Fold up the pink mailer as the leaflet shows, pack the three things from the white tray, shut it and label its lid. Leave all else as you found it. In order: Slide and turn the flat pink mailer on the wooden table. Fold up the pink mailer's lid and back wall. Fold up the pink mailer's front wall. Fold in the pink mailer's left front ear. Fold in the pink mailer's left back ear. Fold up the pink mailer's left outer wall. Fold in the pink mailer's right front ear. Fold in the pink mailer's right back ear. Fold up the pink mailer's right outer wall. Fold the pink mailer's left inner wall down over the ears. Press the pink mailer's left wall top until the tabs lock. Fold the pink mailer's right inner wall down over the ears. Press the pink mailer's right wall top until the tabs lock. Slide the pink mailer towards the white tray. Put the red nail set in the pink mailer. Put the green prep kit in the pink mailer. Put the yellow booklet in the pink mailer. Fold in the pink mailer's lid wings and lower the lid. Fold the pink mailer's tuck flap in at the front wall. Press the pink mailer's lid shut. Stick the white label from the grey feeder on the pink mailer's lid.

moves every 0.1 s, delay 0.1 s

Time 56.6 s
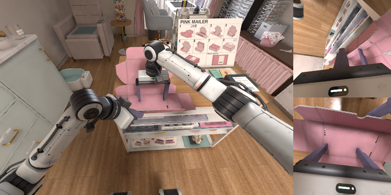C548 R507619353500600501400500494120e561564302 L494610324546579540433500574000e414599260 E497548

L499497522
L499500522
L499502521
L499505518
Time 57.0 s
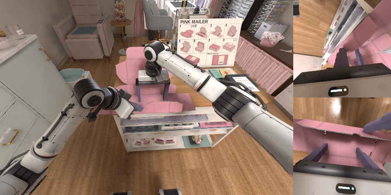C548 R507620353500600501400500494120e561565301 L494610332546579540433501575000e415597264 E497548

L499506513
L499506509
L499506507
L499505505
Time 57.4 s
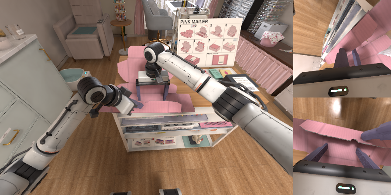C548 R507620353500600501400500494120e561565301 L493611336546579541433500575000e416597264 E497548

hold
hold
hold
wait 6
L499497491e502502496
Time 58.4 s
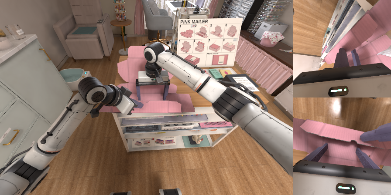C548 R507620353500600501400500494120e561565301 L493611337546578541433500574000e416597264 E497548

L500492481
L501494473
L502500469
L502511468
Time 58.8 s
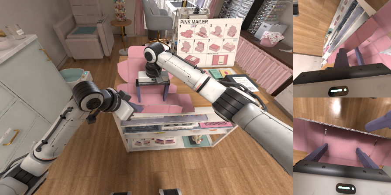C548 R507621353500600501400500494120e561565301 L494609326546578542433500574000e415600260 E497548

L499518470
L483513475
L468504482
L476501491
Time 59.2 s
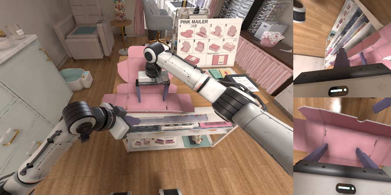C548 R507621353500600501400500494120e561565301 L487614315546578542433500574000e406601248 E497548

L492501497
hold
hold
R501507499 L483502504500502500500
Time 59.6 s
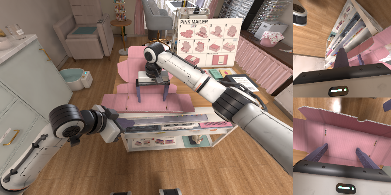C548 R507621353500600501400500494120e561565301 L485614314546579542433500574000e404601246 E497548

R501508499 L466503508500503500500
R501509499 L460504510499503500500
L462504511499503500500e476487487
L467503516500503500500
